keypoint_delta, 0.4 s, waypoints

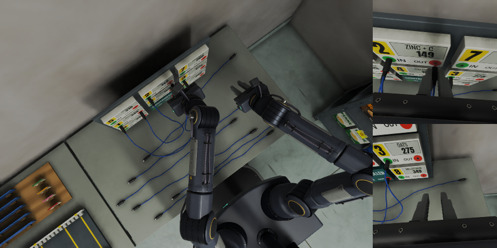R 170 1048 270, -42 71 57, 80 -1 59, 22. L -56 985 248, -42 71 57, 80 0 60, 11. Base. Camera 1260, -2 99 12, 100 2 0

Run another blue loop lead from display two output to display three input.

R499499500502502500502502500 L490500514492500494508500506 B500500500
